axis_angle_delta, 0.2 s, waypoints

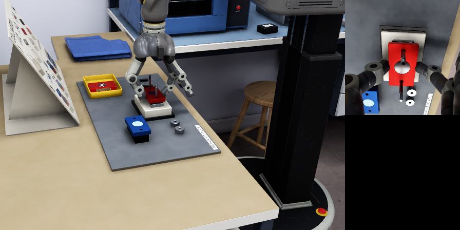R 541 281 910, 0 0 -100, -99 -12 0, 42, tips 0 -34 175, 30 103 174, 0 31 177, -30 100 175. Camera 765 1437 1458, -21 -86 -47, -97 22 3

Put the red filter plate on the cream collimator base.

position: 0.0 0.0 -0.5; gripper: 2.7; thumb: 0.0 1.7 -0.5; index: 0.0 0.5 -0.3; middle: 0.0 -2.6 -0.8; ring: 0.0 0.0 0.0
